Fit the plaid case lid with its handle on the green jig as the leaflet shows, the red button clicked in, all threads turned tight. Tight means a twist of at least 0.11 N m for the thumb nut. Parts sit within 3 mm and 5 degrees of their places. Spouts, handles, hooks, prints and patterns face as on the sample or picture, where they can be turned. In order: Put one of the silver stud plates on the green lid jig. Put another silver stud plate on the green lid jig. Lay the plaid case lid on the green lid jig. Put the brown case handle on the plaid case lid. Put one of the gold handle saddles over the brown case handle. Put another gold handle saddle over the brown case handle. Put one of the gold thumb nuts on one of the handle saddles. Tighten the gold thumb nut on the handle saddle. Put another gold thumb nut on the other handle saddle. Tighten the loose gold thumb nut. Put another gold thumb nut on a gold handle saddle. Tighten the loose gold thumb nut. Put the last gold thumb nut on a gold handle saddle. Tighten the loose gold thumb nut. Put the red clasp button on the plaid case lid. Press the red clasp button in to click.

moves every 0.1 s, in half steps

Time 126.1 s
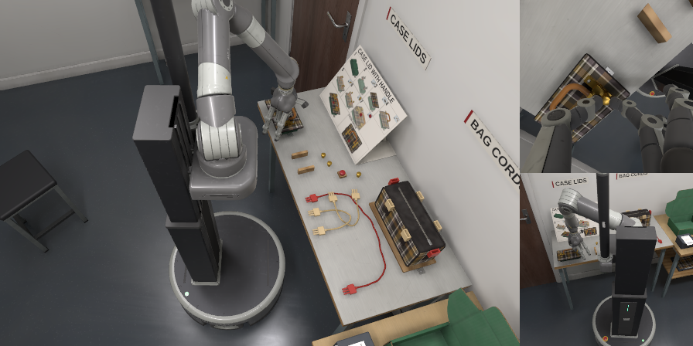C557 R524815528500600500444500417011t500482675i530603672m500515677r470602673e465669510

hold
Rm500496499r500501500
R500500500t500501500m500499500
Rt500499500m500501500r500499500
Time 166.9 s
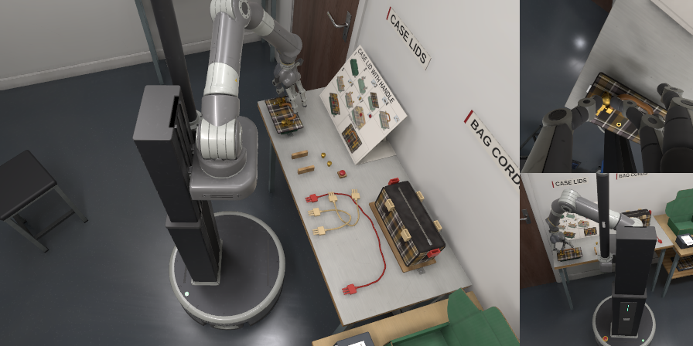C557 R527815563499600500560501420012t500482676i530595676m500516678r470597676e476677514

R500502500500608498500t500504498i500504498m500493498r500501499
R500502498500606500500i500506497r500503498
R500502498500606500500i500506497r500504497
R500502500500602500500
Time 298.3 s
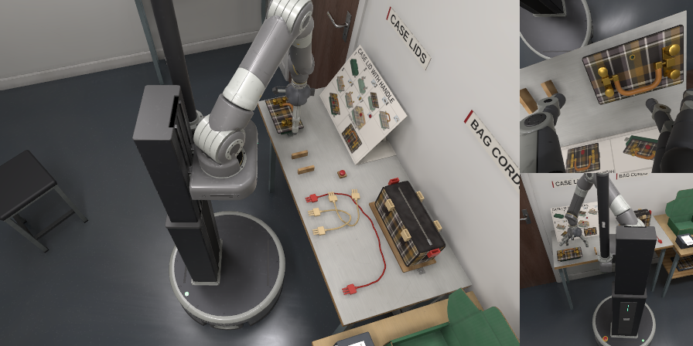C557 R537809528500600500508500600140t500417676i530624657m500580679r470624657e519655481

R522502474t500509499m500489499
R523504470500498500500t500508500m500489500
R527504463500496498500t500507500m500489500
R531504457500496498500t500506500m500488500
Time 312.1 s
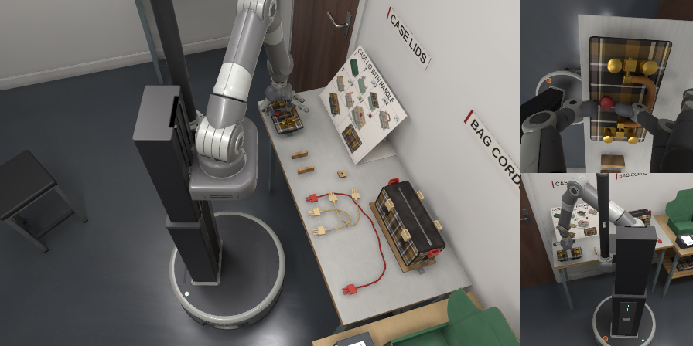C557 R519822543500600500596500527026t500474658i530625657m500523661r470625657e497666503

hold
hold
Rt500504500m500495500
Rt500505500
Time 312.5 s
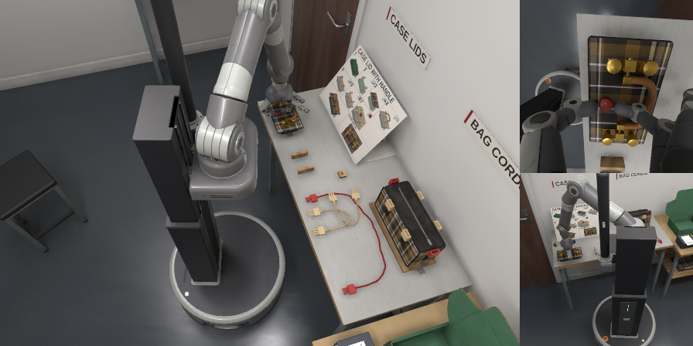C557 R519823543500600500596500527024t500475658i530625657m500522661r470625657e497666503

Rm500494500
Rt500504500m500494500
Rt500499500m500494500
Rt500499499m500498499
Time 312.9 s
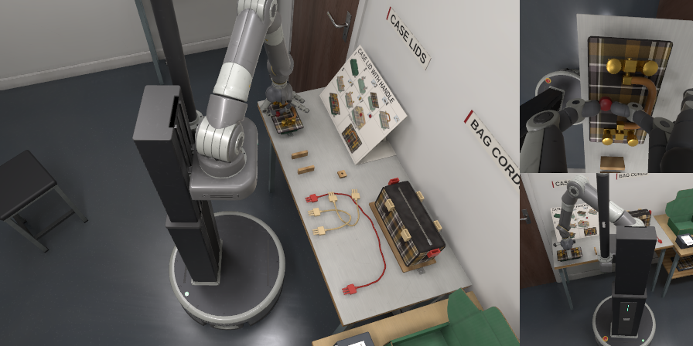C557 R519823543500600500596500527016t500478659i530625657m500517661r470625657e497666503

Rt500500498i500496503m500498498r500498502
Ri500495505r500496503
Ri500494505r500496503
Ri500495504r500497502
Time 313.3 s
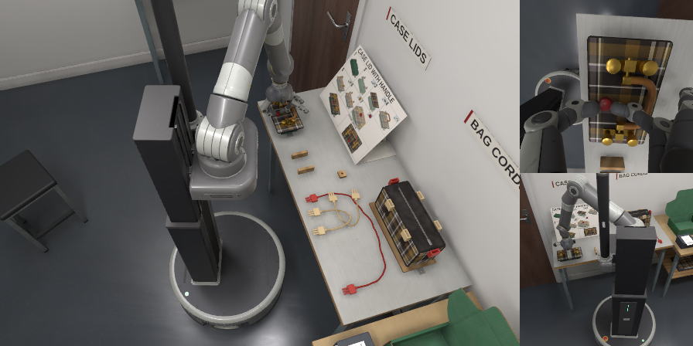C557 R519823543500600500596500527016t500478657i530620661m500517660r470621660e497666503

Rr500495504
Ri500498502
R500496500i500498501
R500492500
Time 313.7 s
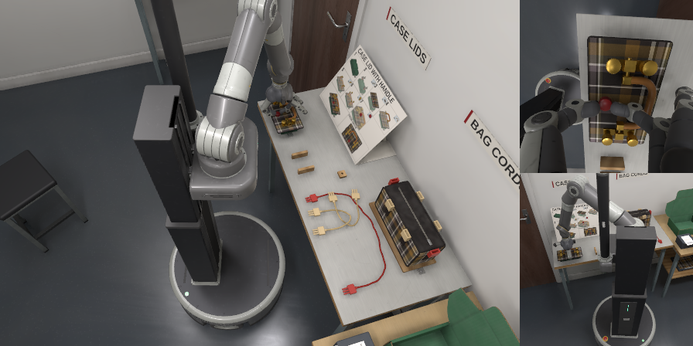C557 R519823543500600500596500527016t500478657i530616664m500517660r470616664e497666503

Rt500501500i500500499m500497499
Ri500501500
Rt500501500
Rt500503501i500508493m500498501r500509493
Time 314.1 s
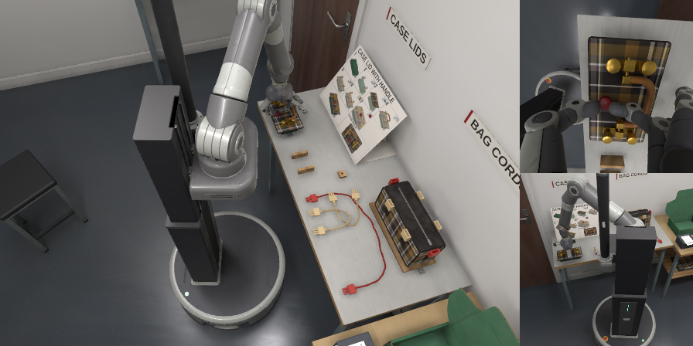C557 R519822543500600500596500527012t500479657i530617664m500514659r470616664e497665503

Rt500505501m500496501
Rt500502501i500505496m500499501
Rt500491500i500503497m500514500
Rt500480501i500505496m500525499
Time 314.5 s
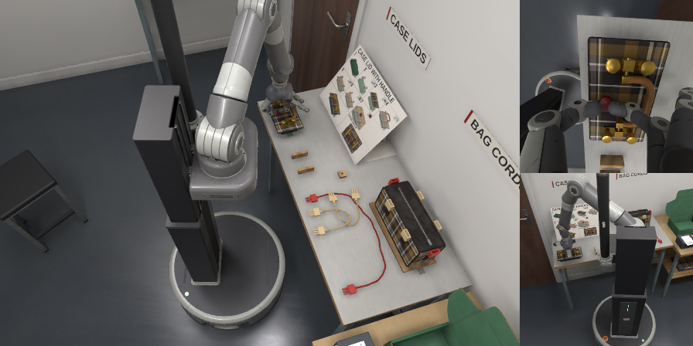C557 R519822543500600500596500527013t500480658i530621660m500515661r470624658e497665503

Rt500483501m500521499
Rt500490501m500509500
Rt500497500
hold
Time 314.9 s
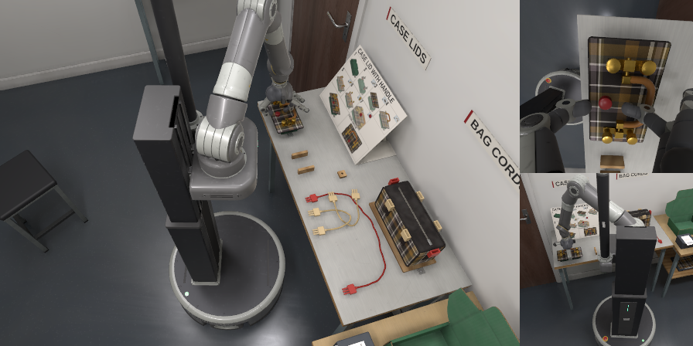C557 R519822543500600500596500527047t500464659i530624657m500534660r470624658e497665503

Rt500501499m500499500
hold
R498486498
R498464496
R494442492
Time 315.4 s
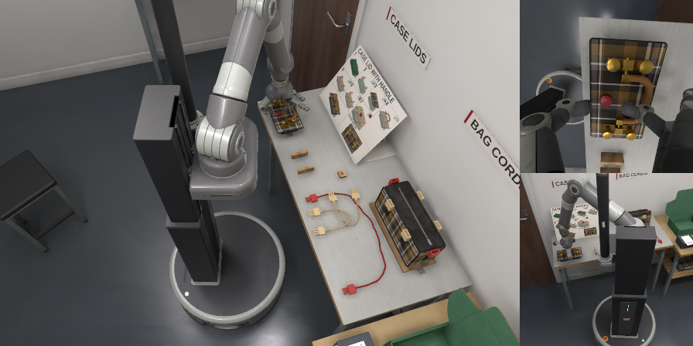C557 R519818543500600500596500527046t500465658i530624657m500533660r470624658e496662501

R488426486
R484418484500498500500
R482416480
R484428482
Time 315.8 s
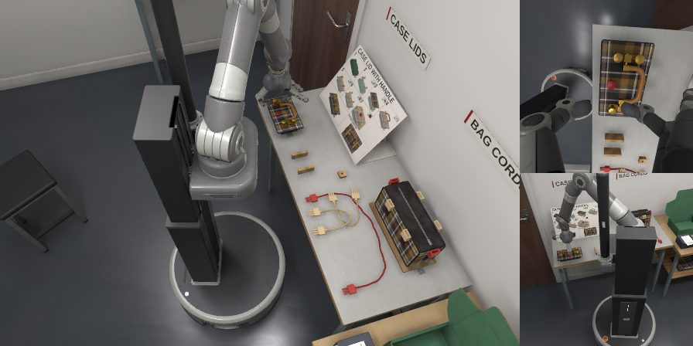C557 R515801539500600501596500528046t500465658i530624657m500533660r470624658e491649491

R490448488
R494472494
R498490498
hold
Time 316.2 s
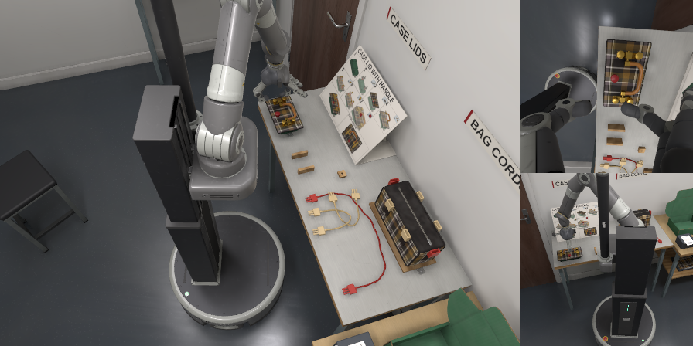C557 R514793538500600500596500528046t500465658i530624657m500533660r470624658e488644486

hold
R500500500
hold
hold
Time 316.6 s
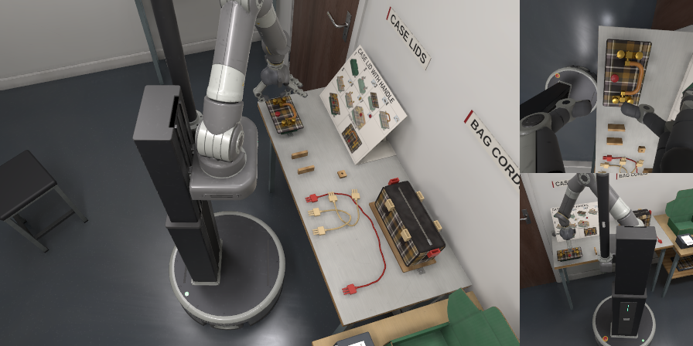C557 R514793538500600500596500528046t500465658i530624657m500533660r470624658e488644486

hold
hold
hold
hold
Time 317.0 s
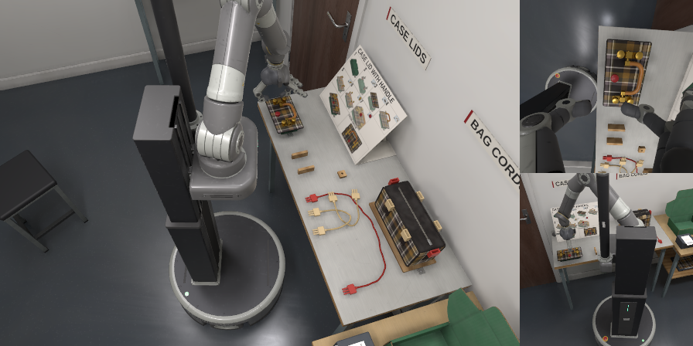C557 R514793538500600500596500528046t500465658i530624657m500533660r470624658e488644486

done
